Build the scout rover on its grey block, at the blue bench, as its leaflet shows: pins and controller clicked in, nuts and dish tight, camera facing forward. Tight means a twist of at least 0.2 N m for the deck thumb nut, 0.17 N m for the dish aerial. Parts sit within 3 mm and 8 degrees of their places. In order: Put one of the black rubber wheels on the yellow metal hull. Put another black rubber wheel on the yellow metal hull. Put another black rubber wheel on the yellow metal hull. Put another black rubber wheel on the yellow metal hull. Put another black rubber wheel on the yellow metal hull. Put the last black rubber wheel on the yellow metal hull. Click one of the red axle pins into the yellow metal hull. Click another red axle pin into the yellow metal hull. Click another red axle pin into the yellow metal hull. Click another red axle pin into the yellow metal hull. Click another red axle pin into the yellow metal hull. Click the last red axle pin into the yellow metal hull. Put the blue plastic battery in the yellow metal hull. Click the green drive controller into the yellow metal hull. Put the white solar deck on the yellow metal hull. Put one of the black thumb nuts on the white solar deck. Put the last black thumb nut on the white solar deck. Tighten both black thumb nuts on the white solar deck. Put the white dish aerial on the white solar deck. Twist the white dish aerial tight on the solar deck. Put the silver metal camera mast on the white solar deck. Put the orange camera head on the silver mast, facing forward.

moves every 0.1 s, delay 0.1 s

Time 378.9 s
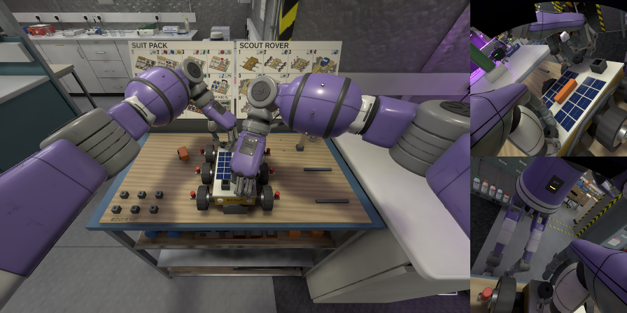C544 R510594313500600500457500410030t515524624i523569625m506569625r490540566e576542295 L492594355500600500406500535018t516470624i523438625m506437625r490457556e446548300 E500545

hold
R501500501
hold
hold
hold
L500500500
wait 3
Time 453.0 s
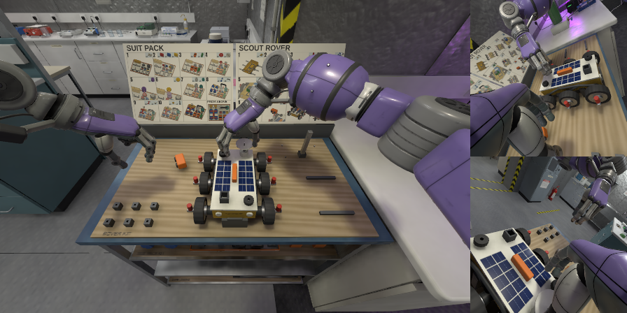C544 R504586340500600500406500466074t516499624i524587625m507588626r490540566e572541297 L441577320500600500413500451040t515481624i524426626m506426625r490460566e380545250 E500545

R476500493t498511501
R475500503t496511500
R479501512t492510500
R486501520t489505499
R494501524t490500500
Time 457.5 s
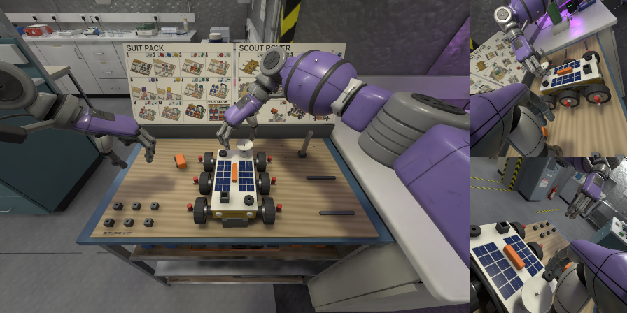C544 R506586348500600500406500466069t512503624i524587625m507588626r490540566e564541299 L441577320500600500413500451040t515481624i524426626m506426625r490460566e380545250 E500545

Rt503503501
hold
Rt500503500
Rt500505500i499495500m500495500
R500501500t500510500i499489500m500489500
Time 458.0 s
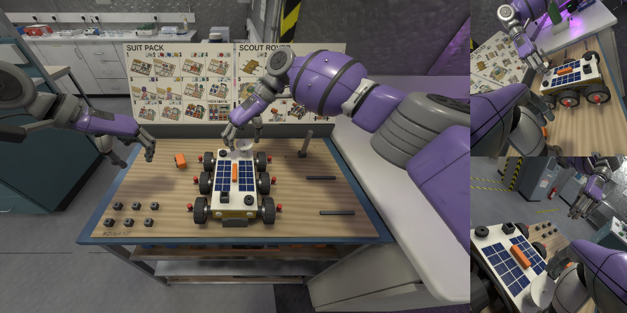C544 R508586347500600500406500466067t515506625i524587625m507588626r490540566e569540297 L441576320500600500413500451040t515481624i524426626m506426625r490460566e380545250 E500545

R500502500500503501500t500511500i500488500m500488500
R500501500500508501500t500503500i500499500m500498499
R500500500500513500500t501515498i500494499m499494498r500500498
R500500500500517500500t503530493i499487498m499487496r500500497
R500500500500520500500t504541487i498480496m499481494
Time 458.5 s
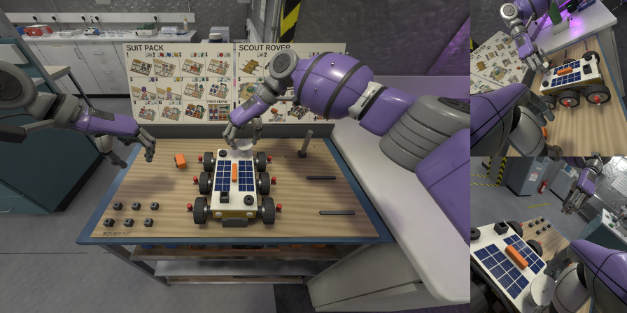C544 R508586347500600500402500480046t514516624i524577625m506577625r490540565e572541296 L441576320500600500413500451040t515481624i524426626m506426625r490460566e380545250 E500545

R499500499500521500500r500500497
R499500499500521500500t505539487i497479495m500481494r500500497e518495493
R499500500500521501500t505534490i498482496m500483496
R499500500500518501500t506528493i498486497m500486497r500500497
R499500500500513500500t507521496i498490498m499490498
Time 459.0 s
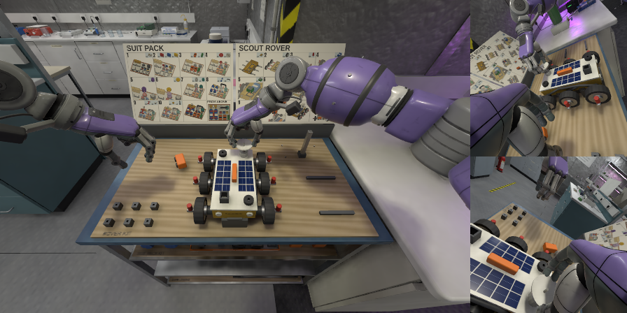C544 R508586347500600500401500517043t511517624i525575625m507576625r490540561e582540293 L441577320500600500413500451040t515481624i524426626m506426625r490460566e380545250 E500545

R500500501500509500500t508515498i498493499m499493498r500501497
R500500501500508500500t509512499i498495500m499495499r500501497
R500500501500507500500t509509499i498497499m500496499
R500500500500507500500t508508499i498497499m500497499r500501499
R500500500500508500500t509512499i499495499m500496499
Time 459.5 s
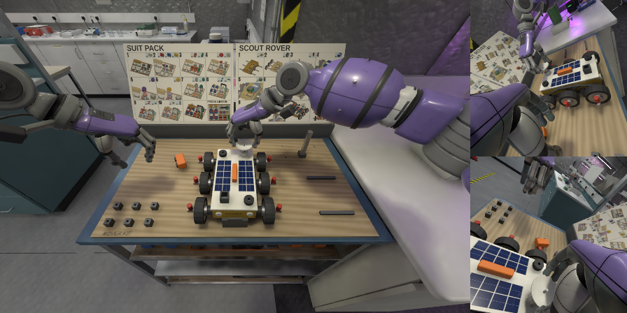C544 R508586347500600500405500532046t512515624i524576625m506576625r490542556e585539291 L441577320500600500413500451040t515481624i524426626m506426625r490460566e380545250 E500545

R500500499500508500500t508518497i499492499m500493498
R500500499500508500500t508527494i499487498m499488497
R499500500500507500500t509532492i498485497m499485496
R499500500500507500500m499486496r500501500e502494499
R500500500500500500500t510529493i498486497m500487496
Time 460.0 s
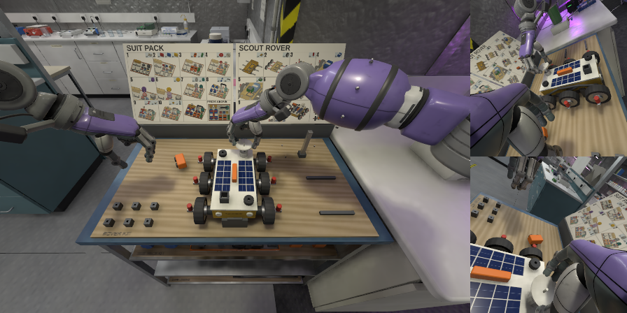C544 R508586347500600500410500543044t512516624i524575625m506575625r490542556e587538290 L441577320500600500413500451040t515481624i524426626m506426625r490460566e380545250 E500545

hold
Rr500500499
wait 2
Rt508528494i498487498m499488497
Rt504513498i499494499m500494499
R499500499500501500500t500499500i500501500m501500500
Rm500501500
R500498499t501499500i500502500m500502500
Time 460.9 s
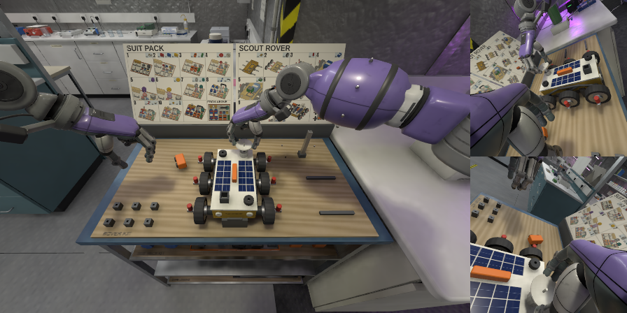C544 R508586347500600500409500542046t513515624i524576625m507576625r490543555e587537291 L441577320500600500413500451040t515481624i524426626m506426625r490460566e380545250 E500545

R500496500t501499500i500502500m500502500
R500492500t501498500i500503500m500503500
R502487499t501492500i500508500m500508500r500498504
R505482497t501492500i500509500m500509500r500497506
R511480493t501495500r500498508
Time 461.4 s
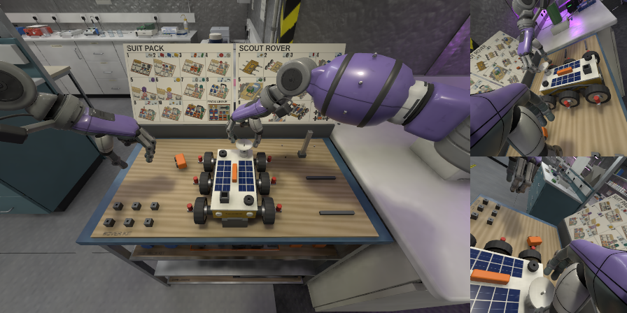C544 R508583347500600500410500543054t514511624i524581625m507580625r490542556e587536290 L441577320500600500413500451040t515481624i524426626m506426625r490460566e380545250 E500545

R516479490
R516482490r500500504
R513487491
R507494495r500500502
hold
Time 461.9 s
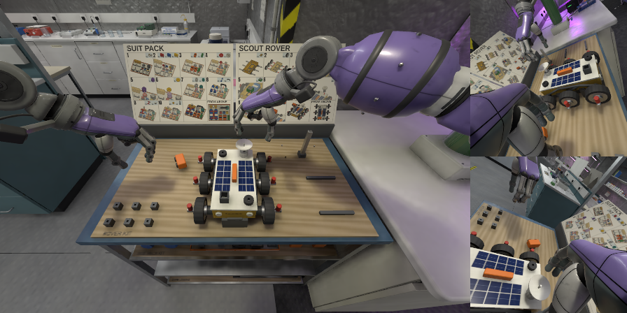C544 R515574342500600500410499543066t515506624i524587625m507587625r490540565e594532286 L441577320500600500413500451040t515481624i524426626m506426625r490460566e380545250 E500545

hold
hold
hold
Rt500498501i498503501m499495499
Rt500493501i496509501m498478490
Rt501487500i494514500m498464472
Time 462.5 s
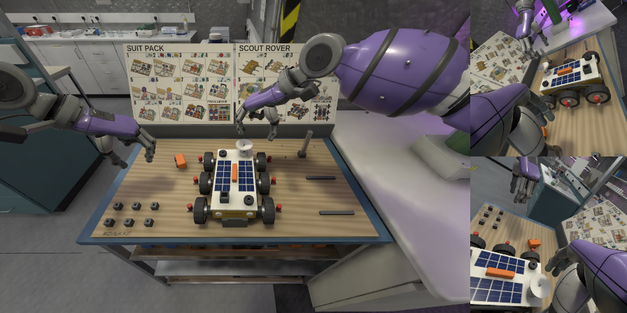C544 R515573342500600500410500543066t515506624i524587625m507587625r490540566e594532286 L441577320500600500413500451040t515481624i524426626m506426625r490460566e380545250 E500545

Rt501485498i494514498m500464459
Rt500489498i495509498m502479461
Rm502492477
Rm500499491
Rm500500497
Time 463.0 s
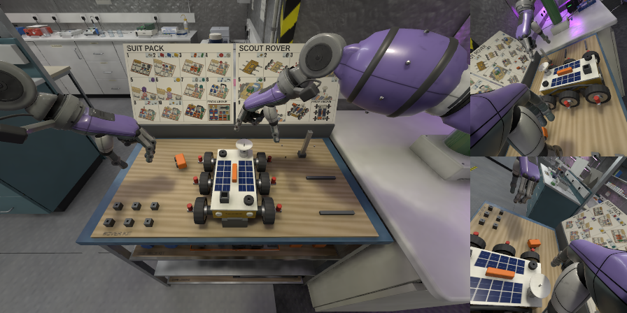C544 R515573342500600500410500543071t515488623i516605624m506544577r490540566e594532286 L441577320500600500413500451040t515481624i524426626m506426625r490460566e380545250 E500545

hold
hold
R509501504501498500500t500505502i499489502
R519502509503495499500t500511502i499483502
R529504514504493499500t500512501i500484501
R535505518505492499500t500511500i500489500
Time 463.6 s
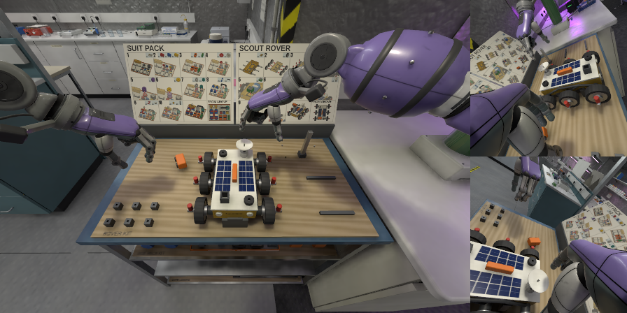C544 R519574344500600502408499540063t515492624i515596626m506544574r490540566e595533285 L441577320500600500413500451040t515481624i524426626m506426625r490460566e380545250 E500545

R543506522506490499500i500489500
R547507524507488498500i500488500
R550507525507488498500t500503498i500489500e504505496
R549507524507488498500t500508500i500495500e500503500
R549506524507488498500t500512500i500495500e496503503
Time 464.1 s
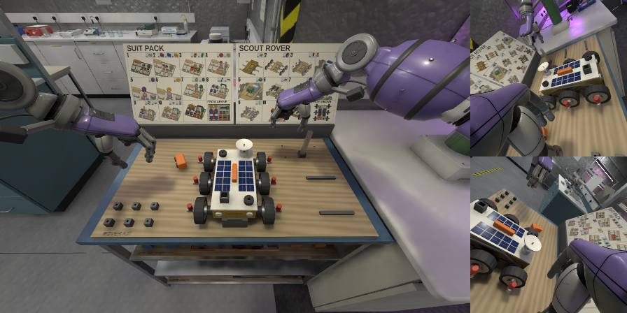C544 R541577355501599513402498522041t515504624i515577626m506544574r490540566e599537282 L441577320500600500413500451040t515481624i524426626m506426625r490460566e380545250 E500545

R547507524507489498500t500512500e491503507
R541511521507490498500t500510500e488504509
R532515516505492498500t500502500i500494499e487502508
R519518509503495498500t501514498i502482496m500500498r500500498e490505506
R508517505t500503500i499500500m501500500r499500500
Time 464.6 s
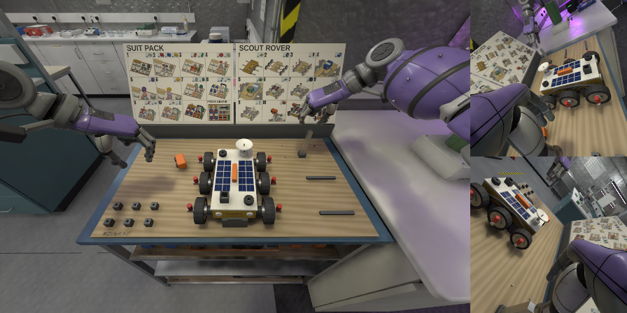C544 R564582367499597524400499503024t515518625i515571625m506544574r490540566e594539286 L441577320500600500413500451040t515481624i524426626m506426625r490460566e380545250 E500545

R502511502t501510498i501495499m500500499r500500499
Rt500497501i499510502m500500501r500500501
hold
Rt499496501
R500501500t500503500i500497500
